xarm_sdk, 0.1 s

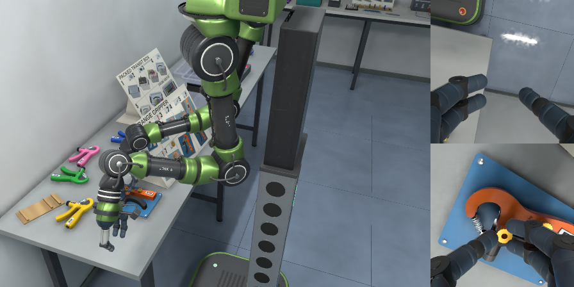R 449 116 62, -3 -2 -100, -83 -56 3, 8, tips 0 -13 145, 12 13 146, -12 11 147. L 276 451 197, 0 -2 -100, -11 99 -2, 33, tips 0 26 146, 12 -24 146, -12 -24 146. Base. Camera -203 1043 1035, 25 -78 -57, -95 -32 3
right.set_servo_cartesian([448.7, 116.0, 62.0, 178.1, 0.0, -56.1])
right.set_gripper_position(51)
right.move_thumb(0.0, -13.0, 145.1)
right.move_index(11.5, 12.6, 146.5)
right.move_middle(-11.5, 10.9, 146.7)
left.set_servo_cartesian([276.3, 451.2, 197.5, -179.1, -0.2, -173.9])
left.set_gripper_position(222)
left.move_thumb(0.0, 26.1, 145.9)
left.move_index(11.5, -23.9, 146.3)
left.move_middle(-11.5, -23.9, 146.1)
base.move(0.0, 0.0, 0.0)

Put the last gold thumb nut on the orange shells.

right.set_servo_cartesian([448.6, 116.0, 57.0, 178.2, 0.0, -56.0])
right.set_gripper_position(0)
right.move_thumb(0.0, -4.3, 141.8)
right.move_index(11.5, 6.1, 144.0)
right.move_middle(-11.5, 4.2, 144.1)
left.set_servo_cartesian([276.2, 451.2, 197.6, -179.1, -0.2, -173.9])
left.set_gripper_position(219)
left.move_thumb(0.0, 25.9, 145.8)
left.move_index(11.5, -24.0, 146.3)
left.move_middle(-11.5, -24.0, 146.0)
base.move(0.1, -0.1, 0.0)
